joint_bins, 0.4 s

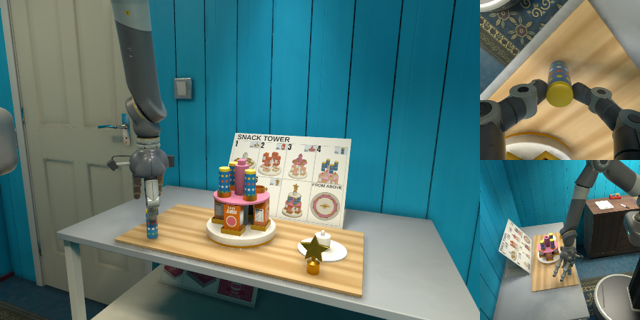R joints -9 47 12 114 -29 23 -27, 515 167 91, 1 2 -100, 50 87 2, 24, tips 0 -25 175, 30 120 161, 0 22 177, -30 120 161. Torso joints 857. Camera 38 -522 393, 77 61 -19, 62 -78 1

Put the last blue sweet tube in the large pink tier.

141 105 140 131 131 152 113 15 128 127 128 128 120 133 128 129 129 128 121 133 128
